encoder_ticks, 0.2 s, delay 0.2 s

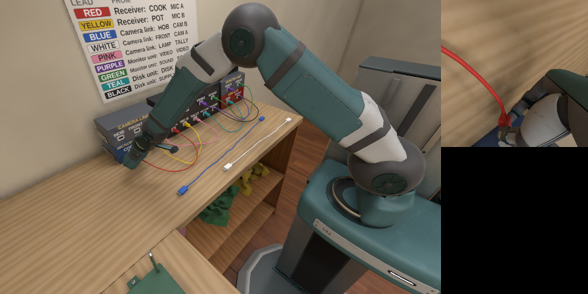R joints 71 48 92 -4 -95, 248 -658 41, -38 -75 -55, 87 -9 -48, 2, tips 16 34 124, 16 58 126, 7 45 63. Torso joints 650. Base. Camera 479 -41 540, -59 -52 -62, -66 75 0
2857,2598,3098,2002,969,2,16,34,124,16,58,126,7,45,63,650,0,0,2048

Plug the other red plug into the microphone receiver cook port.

2859,2604,3087,2006,972,0,18,45,120,18,45,122,7,45,63,650,0,0,2048
